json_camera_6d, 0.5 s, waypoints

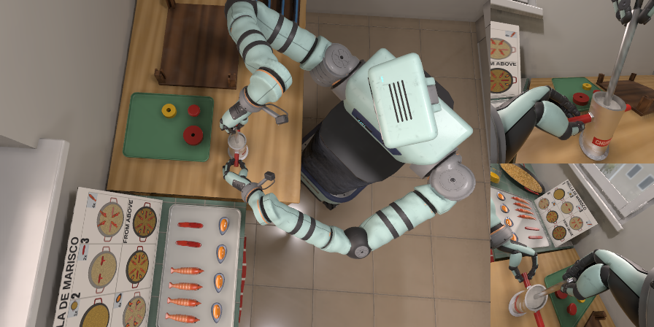R -28 -95 848, 0 21 98, -92 38 -8, 4, tips 13 30 105, 20 46 106, 5 46 105. L -29 -4 989, 3 -64 77, 100 7 2, 9, tips 13 -27 104, 17 -48 105, 4 -48 105. Base. Camera 1067, 0 -21 -98
{"right": {"position": [-0.028, -0.095, 0.848], "rotation": [0.385, 0.902, -0.196, -0.923, 0.377, -0.077], "gripper": 0.004, "thumb": [0.013, 0.030, 0.105], "index": [0.020, 0.046, 0.106], "middle": [0.005, 0.046, 0.105]}, "left": {"position": [-0.029, -0.004, 0.989], "rotation": [0.067, -0.764, -0.642, 0.997, 0.071, 0.020], "gripper": 0.009, "thumb": [0.013, -0.027, 0.104], "index": [0.017, -0.048, 0.105], "middle": [0.004, -0.048, 0.105]}, "base": [0.000, 0.000, 0.000]}

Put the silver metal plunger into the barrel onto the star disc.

{"right": {"position": [-0.026, -0.083, 0.919], "rotation": [0.386, 0.902, -0.195, -0.923, 0.378, -0.077], "gripper": 0.000, "thumb": [0.014, 0.040, 0.101], "index": [0.018, 0.041, 0.104], "middle": [0.005, 0.041, 0.103]}, "left": {"position": [-0.029, -0.004, 0.989], "rotation": [0.067, -0.764, -0.642, 0.997, 0.071, 0.020], "gripper": 0.000, "thumb": [0.013, -0.036, 0.101], "index": [0.017, -0.043, 0.103], "middle": [0.004, -0.044, 0.103]}, "base": [0.000, 0.000, 0.000]}
